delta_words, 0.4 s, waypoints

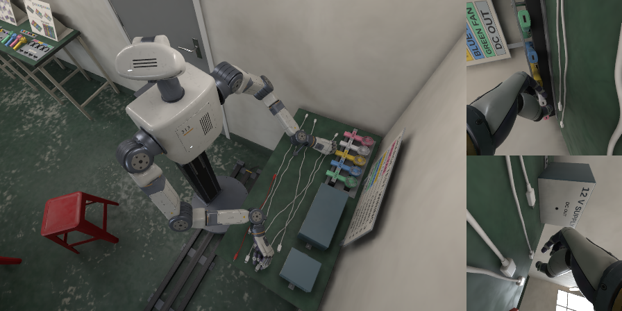R -21 1179 116, -45 57 -69, 82 -5 -57, 12, tips 15 28 125, 15 65 125, 6 43 74, -10 40 67, -21 39 60. L 410 1174 707, 69 53 49, -60 5 80, 10, tips 15 -30 124, 15 -64 125, 6 -44 75, -10 -40 66, -22 -39 59. Base. Camera 1214, -10 86 50, 99 11 0

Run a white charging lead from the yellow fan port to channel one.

R down 23 tipaway 0 open 1t500500499i500500499m500500500r500500500l500500500 L left 2 down 29 near 4 cw 1t500500500i500500500m500500500r500500500l500500500 B500500500
